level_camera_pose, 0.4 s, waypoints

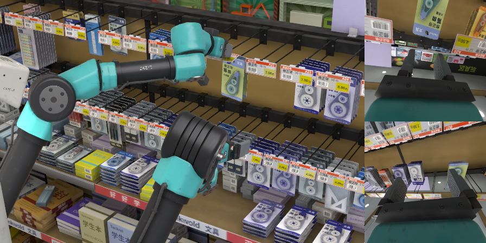R 114 826 1533, 67 17 72, -73 -1 68, 94. L 91 597 1675, 49 43 76, -84 0 55, 44. Camera 1187, -1 44 90, 100 3 0
R528707633567517572427499568094 L523649669549543576416500555044

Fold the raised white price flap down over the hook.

L523661669550543576417500555044
